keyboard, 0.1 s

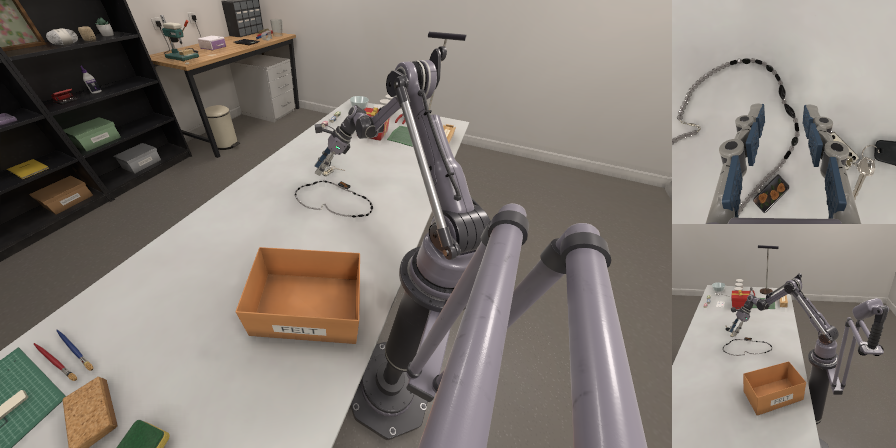R -64 556 878, -57 82 -5, -8 1 100, 40. Camera 640, 0 70 71, 100 0 0

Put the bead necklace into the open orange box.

> a10 f13 s2
